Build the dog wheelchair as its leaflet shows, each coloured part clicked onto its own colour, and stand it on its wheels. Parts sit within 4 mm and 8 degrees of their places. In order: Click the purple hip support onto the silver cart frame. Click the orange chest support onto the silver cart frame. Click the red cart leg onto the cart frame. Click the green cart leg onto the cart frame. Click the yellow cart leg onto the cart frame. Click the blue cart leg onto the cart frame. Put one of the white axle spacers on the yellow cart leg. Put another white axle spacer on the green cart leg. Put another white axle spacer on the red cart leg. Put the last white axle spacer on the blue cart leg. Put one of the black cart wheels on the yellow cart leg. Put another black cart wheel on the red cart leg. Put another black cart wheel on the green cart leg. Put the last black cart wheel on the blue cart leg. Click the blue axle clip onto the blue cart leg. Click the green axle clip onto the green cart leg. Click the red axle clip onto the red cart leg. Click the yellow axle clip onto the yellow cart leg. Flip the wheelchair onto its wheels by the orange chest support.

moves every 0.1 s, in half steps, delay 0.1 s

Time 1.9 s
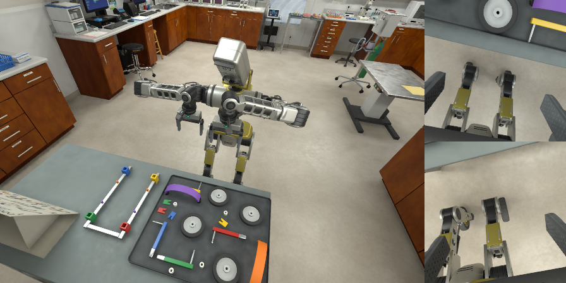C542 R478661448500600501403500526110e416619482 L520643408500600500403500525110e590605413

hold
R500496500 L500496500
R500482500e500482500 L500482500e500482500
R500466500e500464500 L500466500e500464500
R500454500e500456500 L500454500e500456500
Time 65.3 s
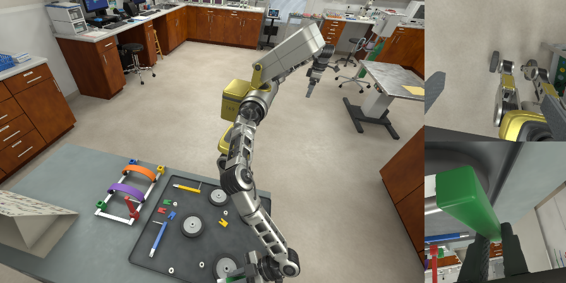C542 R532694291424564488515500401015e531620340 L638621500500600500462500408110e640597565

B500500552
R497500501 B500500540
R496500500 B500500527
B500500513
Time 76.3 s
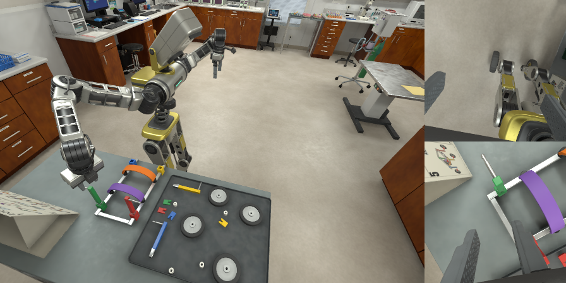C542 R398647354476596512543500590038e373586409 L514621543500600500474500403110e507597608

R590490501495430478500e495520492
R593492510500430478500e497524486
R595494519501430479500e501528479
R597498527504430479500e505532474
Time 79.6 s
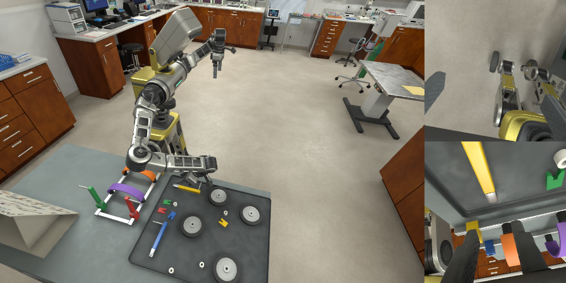C542 R468695397435573518473500404038e439631372 L514621543500600500474500403110e507597608

R501532498
hold
hold
R500500500
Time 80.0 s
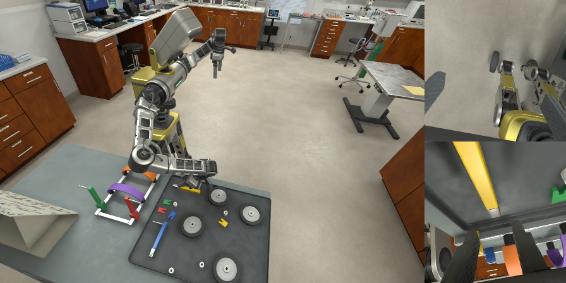C542 R469701397434573518473500404038e440633373 L514621543500600500474500403110e507597608

R500502500500500500494
R500514500
R498528499
R498540499500498500500
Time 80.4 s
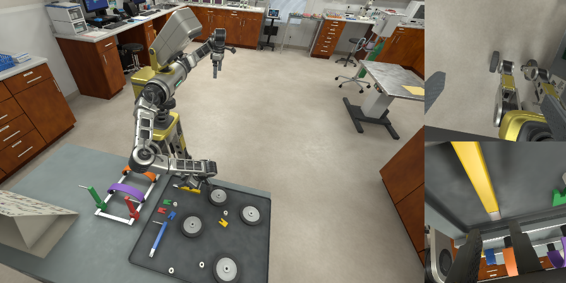C542 R469704397434573518474500404032e440634373 L514621543500600500474500403110e507597608

R500544500
R500536500
R500524500
R500512500
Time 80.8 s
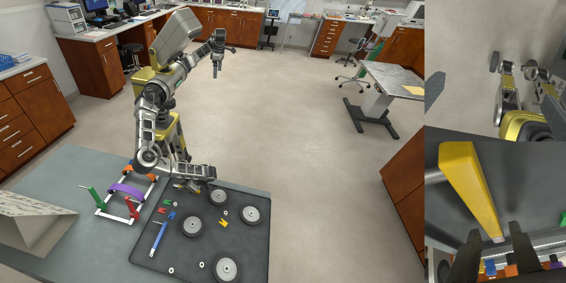C542 R468712397434573517474500403032e442637375 L514621543500600500474500403110e507597608

R500504500500500500500
hold
R500500500500500500468
hold
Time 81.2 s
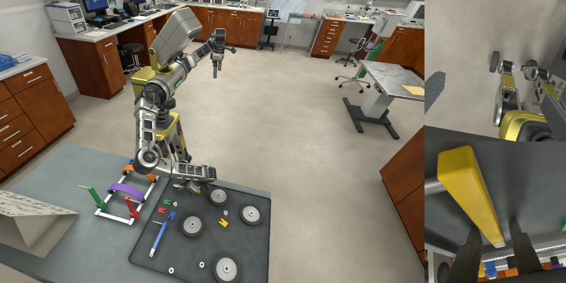C542 R468712397434573517474500403018e442638375 L514621543500600500474500403110e507597608

hold
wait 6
R502498501
hold
hold
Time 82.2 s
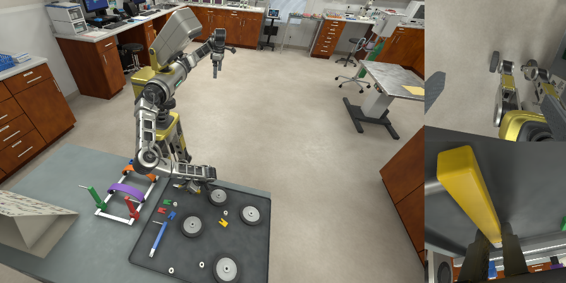C542 R469712397434573517474500403015e443638375 L514621543500600500474500403110e507597608

hold
R500488500
R502472501
R505456508492504502500
R509448520479508503500
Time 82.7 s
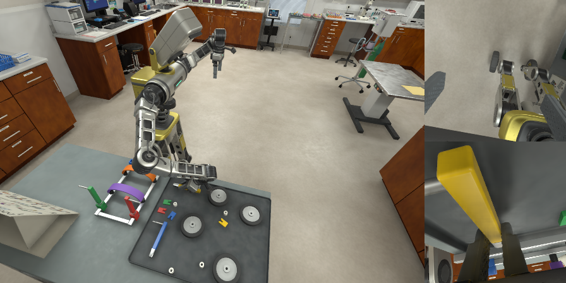C542 R469706398434573516473497404015e442636374 L514621543500600500474500403110e507597608

R518456535461514501500
R523470548446522499500e538502508
R522480550438526496500e548500510
R520482544437526490500e556486510
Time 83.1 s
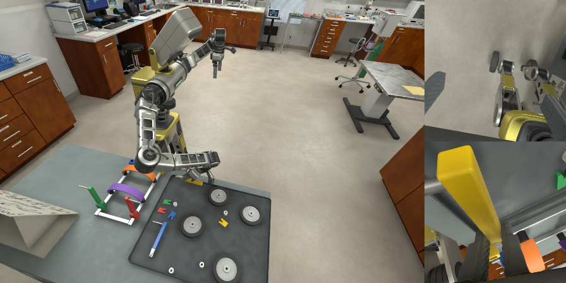C542 R473699407435576498460464416015e449635375 L514621543500600500474500403110e507597608

R515482536439526484500e556476510
R511482531440528478500e555468511
R508482524442528475500e553464513
R507480519445528471500e554460516
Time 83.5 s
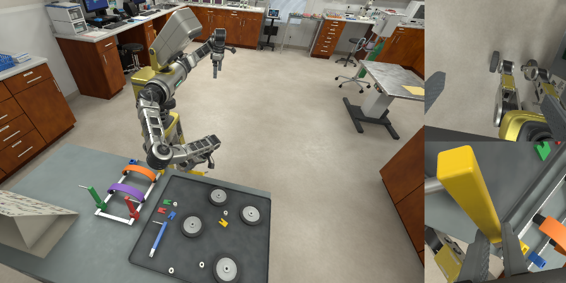C542 R476696413443579476442441444015e461629378 L514621543500600500474500403110e507597608

R504480512446528465500e551452516
R503478507448528462500e549450520
R500478500452528460500e539458518
R498476496454528456500e530472517
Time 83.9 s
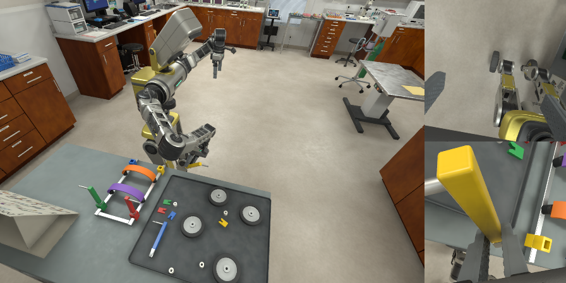C542 R477691415457578455419444482015e471619382 L514621543500600500474500403110e507597608

R498474492457528453500e530470520
R499474487459526452500e525474516
R495474485464524453500e519478515
R495474485471522457500e517470514
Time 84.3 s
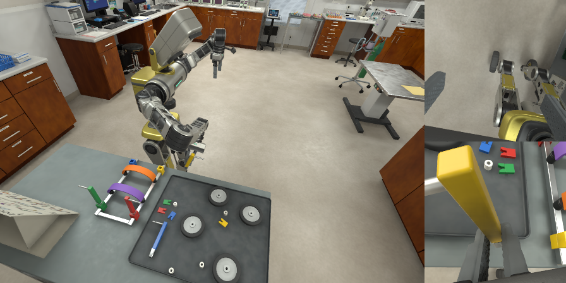C542 R476685413473573437404475513015e476613385 L514621543500600500474500403110e507597608

R497476486478516467500
R498482492487510480500
R498492496494506491500
hold
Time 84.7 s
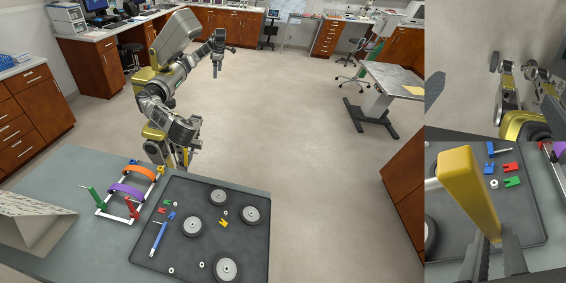C542 R475681411481568429403499525015e477610386 L514621543500600500474500403110e507597608

hold
B500500499
B500500491
B500500479
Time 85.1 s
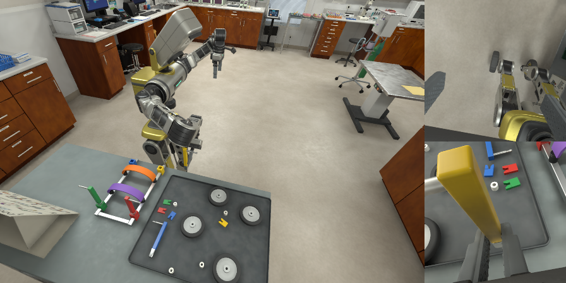C542 R474681410480568429404499526015e476610386 L514621542500600500473500404110e508597607

B500500474
B500500482
B496500494
B484500500
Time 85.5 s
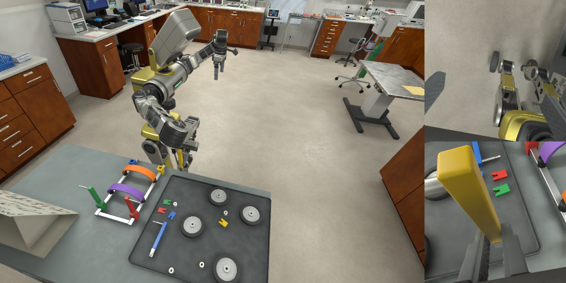C542 R469681408476568431405499531015e469610384 L516621537500600500468500405110e513597603

B467500501
B454500501
R494498501499498497500 B446500501
B445500500
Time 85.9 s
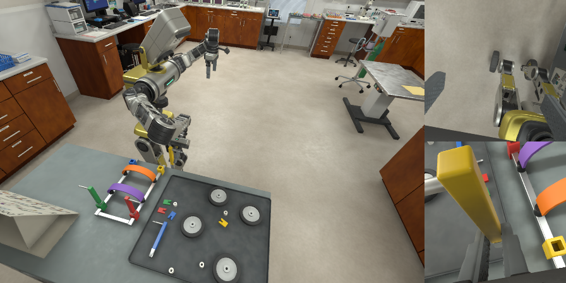C542 R452681414477568430405500531015e453610390 L498621544500600500469500405110e495597609

R502500501500500500500 B450500500
B461500500
B475500500
R504502498 B491500502
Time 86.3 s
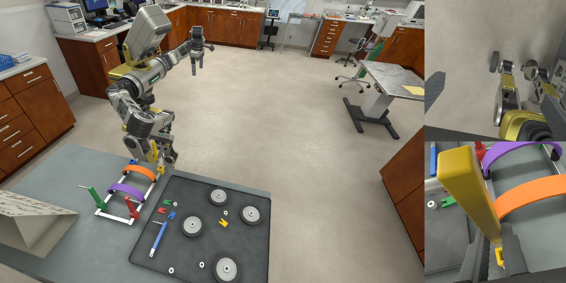C542 R435681420478568430405500531015e436610395 L481621549500600500469500405110e478597614

B500500510
B502500519
B501500521
B500500513
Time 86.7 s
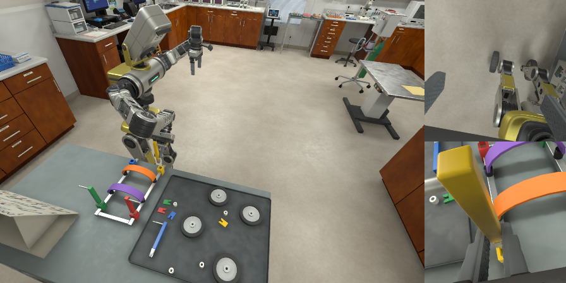C542 R440681422480568429404500526015e441610397 L480621553500600500473500404110e474597618

hold
hold
hold
hold
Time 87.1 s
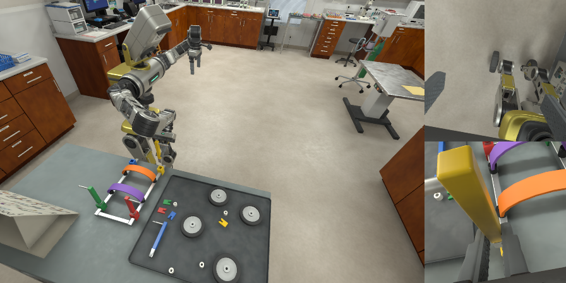C542 R440681422481568429403500526015e442610397 L480621553500600500474500404110e473597618

hold
hold
R500518500
R497538501
R497546501500502500500
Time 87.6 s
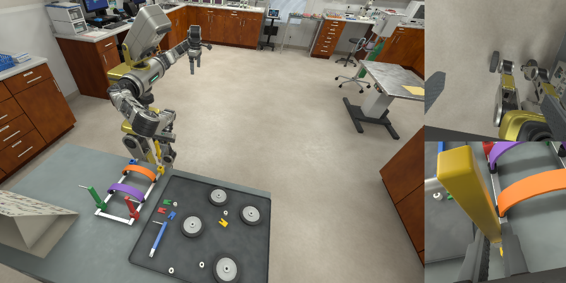C542 R440684422481568429403500526015e443613398 L480621553500600500474500404110e473597618

R497542501
R500526500
hold
hold
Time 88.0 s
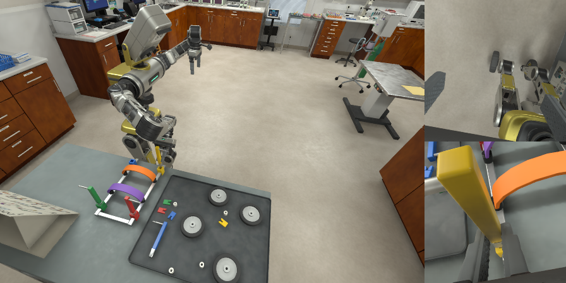C542 R440691422480568429404500527015e444617399 L480621553500600500474500404110e473597618

hold
R494502501
R492506502
R494506501
R499504502
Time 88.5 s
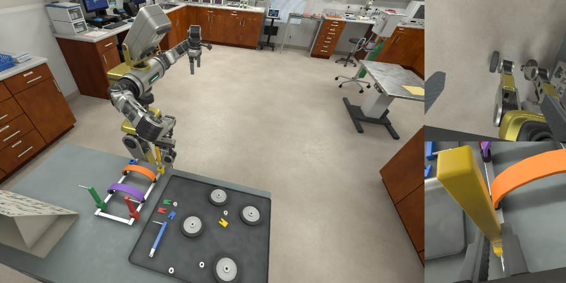C542 R439692422480568430404500527015e444618399 L480621553500600500474500404110e473597618

R500506500
R500508500
R500510500
R500510500
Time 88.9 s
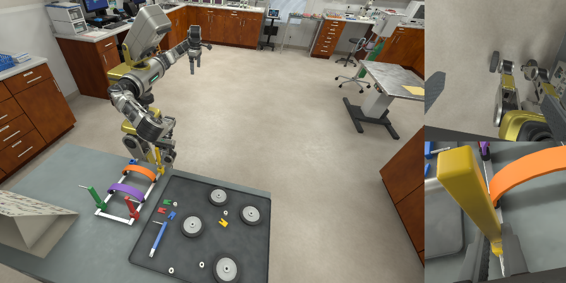C542 R439693422480568429404500527015e444618399 L480621553500600500474500404110e473597618

R500510500
hold
hold
R500506500
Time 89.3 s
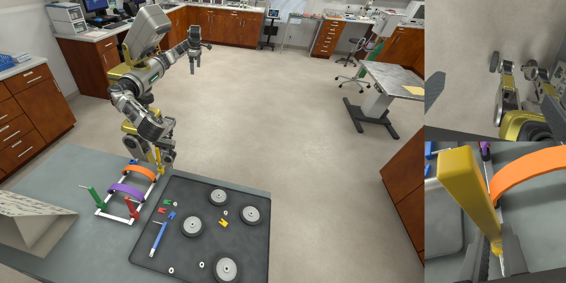C542 R439693422480567428404500527015e445619400 L480621554500600500474500404110e473597618

R500504500
R503502499
R506502499
hold
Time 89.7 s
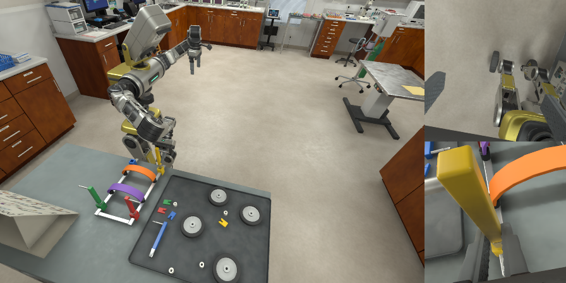C542 R439693422480568429404499527015e445618399 L480621554500600500474500404110e473597618

R503502502
R500502504
R497502505
R495502504
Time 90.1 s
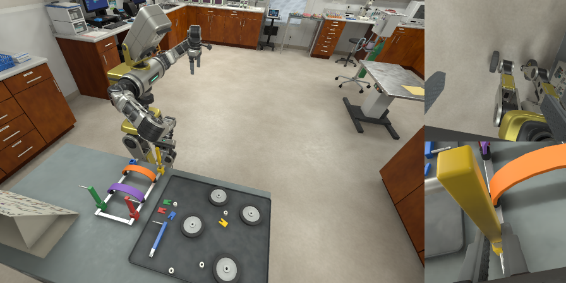C542 R439693423480568429404500527015e445619400 L480621553500600500474500404110e473597618

R494502501
R494502498
R493502496
R497502493500500500500
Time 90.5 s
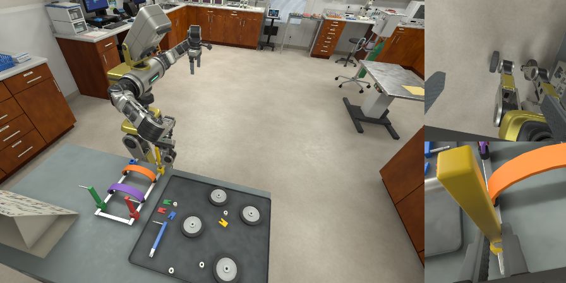C542 R438693423481568429404500526015e445619400 L480621554500600500474500404110e473597618

R498502492
R500502493
R503502495
R506500499
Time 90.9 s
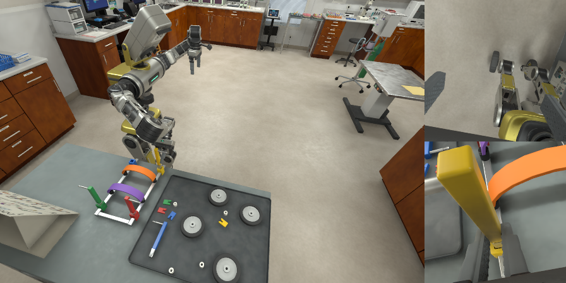C542 R438694421481568429404500527015e444619399 L480621553500600500474500404110e473597618

R507498500
R506498502
R504500505
R500502504
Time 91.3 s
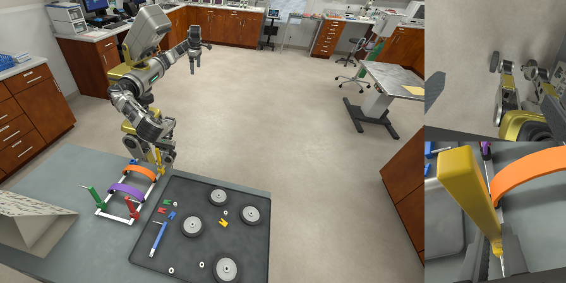C542 R439693422480568429404500527015e444618399 L480621553500600500474500404110e473597618

R496502502
R494504501
R497506501
R499506502
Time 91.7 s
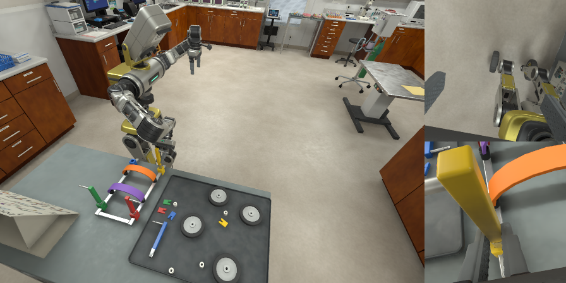C542 R439694422481568429404500526015e445619399 L480621553500600500474500404110e473597618

hold
hold
hold
R500508500
R500516500
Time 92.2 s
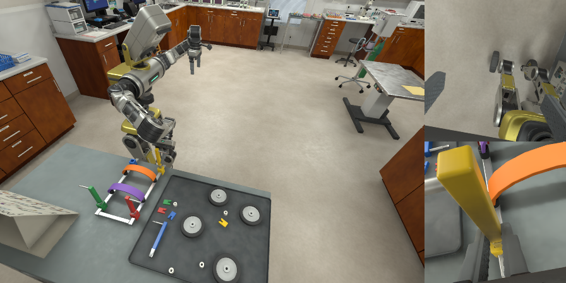C542 R438695422481568429404500527015e445620400 L480621553500600500474500404110e473597618

R500520500
R500518500
R500518500
R500518500
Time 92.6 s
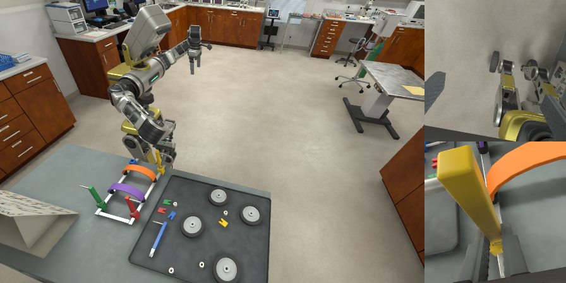C542 R438699422481568429404500527015e445622401 L480621553500600500474500404110e473597618

R500518500
R500522500
hold
R500520500
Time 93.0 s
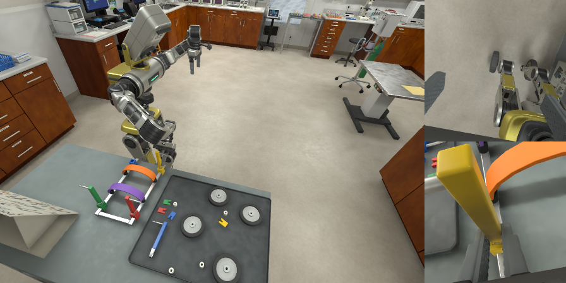C542 R438699422480566428404500526015e446623401 L479621554500600500474500404110e473597618

R500514500
R500506500
R500498500
R500490500
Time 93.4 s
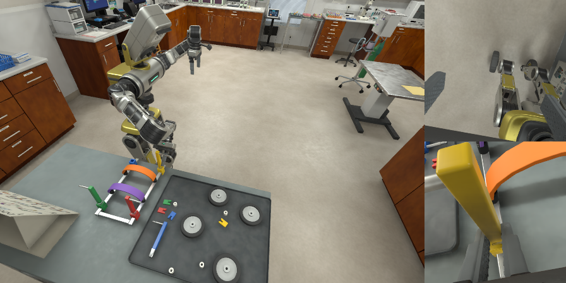C542 R438699422480566428404500526015e446623401 L480621554500600500474500404110e473597618

R500490500
hold
hold
R502502501
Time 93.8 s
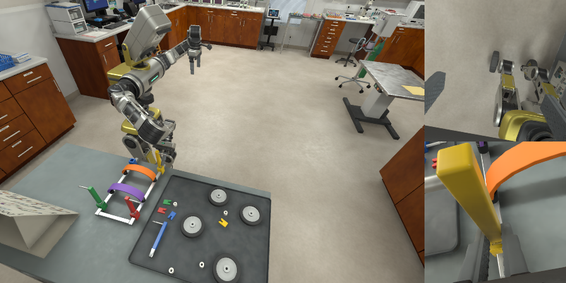C542 R438698422481568429404500526015e445622400 L480621553500600500474500404110e473597618

R502506501
R499506502
R499504502503500499517
R500502500503500499500
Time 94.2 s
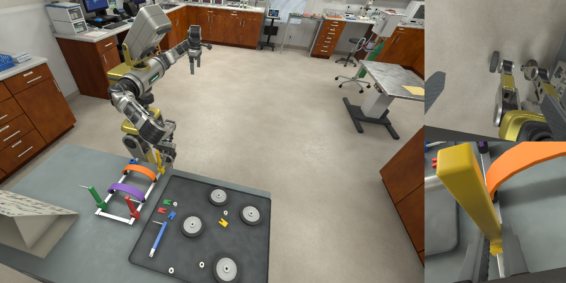C542 R439699422480567429404500526017e446623401 L480621553500600500474500404110e473597618

R500500500
hold
R501498503
R504490512
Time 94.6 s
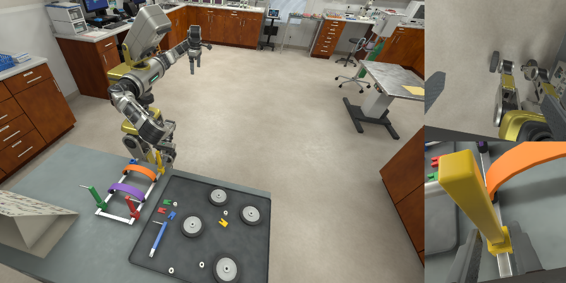C542 R439699422481568429404500527032e445622400 L480621553500600500474500404110e473597618

R506474523
R509444530501502498500e518468516
R512416529500506496506e521430519 Le500500500
R521394516498518484500e507392512
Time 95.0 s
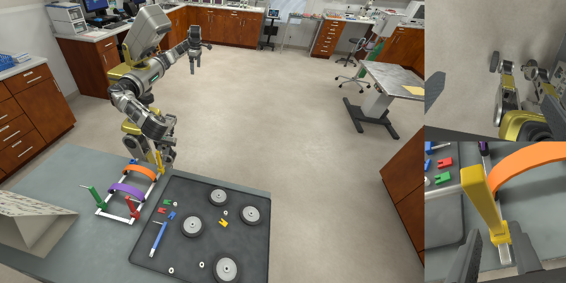C542 R441687428481569430404502528038e449614403 L480621553500600500474500404110e473597618

R528386501497532475500e480374501
R535400487498544463500e454388487
R540424476498552456500e441428476
R543448466494556453500e445460471
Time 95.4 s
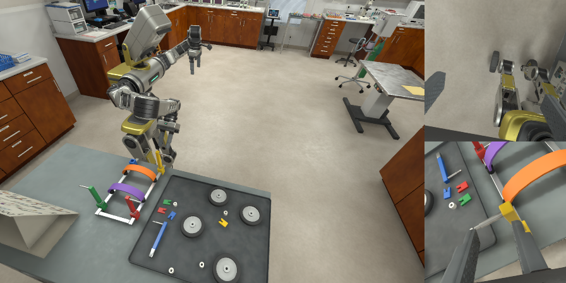C542 R448666426479573435421526555038e441592401 L480621554500600500474500404110e473597618

R544464457492558454500
R542474449492558454500
R541482443492556454500
R538488437490554453500
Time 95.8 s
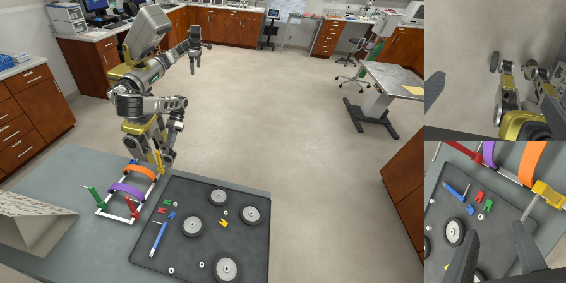C542 R457660416478577441465550579038e430590395 L480621553500600500474500404110e473597618

R536492430487554454500
R531496422487556454500
R528498416485556453500
R521500409484554454500
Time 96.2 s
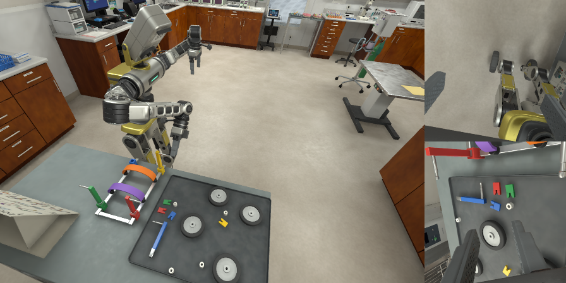C542 R464658399480579442519561577038e420593389 L480621553500600500474500404110e473597618

R517504404483554456500
R510508397482554455500
R503512392480552454500
R494516387480552454500e454542482
